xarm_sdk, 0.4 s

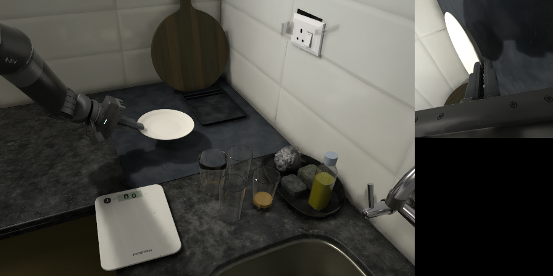R 472 -503 933, 1 -83 -55, 1 55 -83, 4. Camera -364 -365 1488, 75 -32 -58, -38 -92 1
arm.set_servo_cartesian([471.5, -502.6, 933.4, -123.4, 0.8, -179.6])
arm.set_gripper_position(34)

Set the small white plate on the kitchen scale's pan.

arm.set_servo_cartesian([472.1, -462.3, 939.2, -123.0, 0.6, -183.2])
arm.set_gripper_position(0)
